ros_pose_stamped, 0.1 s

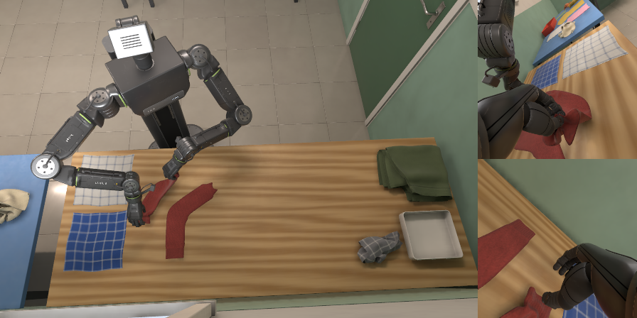R 451 -325 883, 3 -2 -100, 84 -54 4, 39, tips 12 14 104, 18 65 105, 3 65 105, -11 65 102, -23 67 92. L 346 -121 907, 0 -3 -100, -1 100 -3, 0, tips 12 -42 102, 18 -50 106, 3 -47 106, -11 -42 102, -24 -43 92. Base. Camera 909 -119 2217, -32 20 -92, 54 84 0
right_pose: {position: {x: 0.4515, y: -0.3245, z: 0.8831}, orientation: {x: 0.877, y: 0.480, z: 0.010, w: 0.018}}
right_gripper: {position: 0.0386}
right_thumb: {thumb_x: 0.0122, thumb_y: 0.0136, thumb_z: 0.1045}
right_index: {index_x: 0.0176, index_y: 0.0647, index_z: 0.1051}
right_middle: {middle_x: 0.0030, middle_y: 0.0649, middle_z: 0.1052}
right_ring: {ring_x: -0.0105, ring_y: 0.0653, ring_z: 0.1019}
right_little: {little_x: -0.0233, little_y: 0.0672, little_z: 0.0919}
left_pose: {position: {x: 0.3458, y: -0.1214, z: 0.9071}, orientation: {x: -0.003, y: 1.000, z: -0.017, w: 0.001}}
left_gripper: {position: 0.0000}
left_thumb: {thumb_x: 0.0122, thumb_y: -0.0416, thumb_z: 0.1016}
left_index: {index_x: 0.0184, index_y: -0.0497, index_z: 0.1060}
left_middle: {middle_x: 0.0026, middle_y: -0.0474, middle_z: 0.1055}
left_ring: {ring_x: -0.0107, ring_y: -0.0418, ring_z: 0.1020}
left_little: {little_x: -0.0236, little_y: -0.0427, little_z: 0.0920}
base: {forward: 0.0000, left: 0.0000, turn_left: 0.000}

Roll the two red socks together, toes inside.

right_pose: {position: {x: 0.4443, y: -0.3250, z: 0.8746}, orientation: {x: 0.881, y: 0.473, z: 0.009, w: 0.021}}
right_gripper: {position: 0.0448}
right_thumb: {thumb_x: 0.0123, thumb_y: 0.0094, thumb_z: 0.1045}
right_index: {index_x: 0.0176, index_y: 0.0688, index_z: 0.1051}
right_middle: {middle_x: 0.0030, middle_y: 0.0690, middle_z: 0.1052}
right_ring: {ring_x: -0.0105, ring_y: 0.0694, ring_z: 0.1019}
right_little: {little_x: -0.0233, little_y: 0.0709, little_z: 0.0918}
left_pose: {position: {x: 0.3457, y: -0.1215, z: 0.9071}, orientation: {x: -0.003, y: 1.000, z: -0.016, w: 0.001}}
left_thumb: {thumb_x: 0.0152, thumb_y: -0.0545, thumb_z: 0.0953}
left_index: {index_x: 0.0168, index_y: -0.0336, index_z: 0.0995}
left_middle: {middle_x: 0.0034, middle_y: -0.0408, middle_z: 0.1019}
left_ring: {ring_x: -0.0106, ring_y: -0.0416, ring_z: 0.1019}
left_little: {little_x: -0.0235, little_y: -0.0427, little_z: 0.0920}
base: {forward: 0.0000, left: -0.0001, turn_left: 0.000}
